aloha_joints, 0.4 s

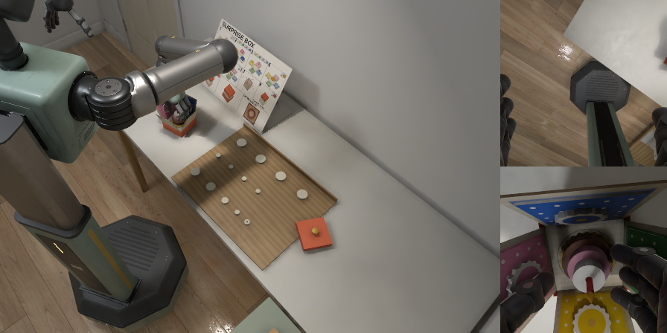R joints 86 36 -110 108 -70 -10 -94, 460 -169 81, 0 0 -100, -27 -96 0, 61, tips 0 -37 145, 23 33 146, 0 41 147, -23 33 146. L joints 131 39 -108 118 -84 32 -105, 449 183 396, 0 0 -100, 0 -100 0, 126, tips 0 76 145, 23 -74 147, 0 -74 147, -23 -74 147. Torso joints 807. Base. Camera -494 -779 1252, 55 17 -82, 31 -95 1
[2.291, 0.683, -1.877, 2.055, -1.467, 0.560, -1.827, 1.00, 0.000, 0.076, 0.145, 0.023, -0.074, 0.147, 0.000, -0.074, 0.147, -0.023, -0.074, 0.147, 1.506, 0.631, -1.914, 1.888, -1.222, -0.174, -1.632, 0.48, 0.000, -0.037, 0.145, 0.023, 0.033, 0.146, 0.000, 0.041, 0.147, -0.023, 0.033, 0.146, 0.807, 0.000, 0.000, 0.000]

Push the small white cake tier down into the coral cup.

[2.290, 0.683, -1.877, 2.056, -1.467, 0.560, -1.826, 1.00, 0.000, 0.076, 0.145, 0.023, -0.074, 0.147, 0.000, -0.074, 0.147, -0.023, -0.074, 0.147, 1.512, 0.635, -1.911, 1.895, -1.228, -0.170, -1.630, 0.42, 0.000, -0.033, 0.145, 0.023, 0.030, 0.146, 0.000, 0.036, 0.147, -0.023, 0.029, 0.146, 0.807, 0.000, 0.000, 0.000]
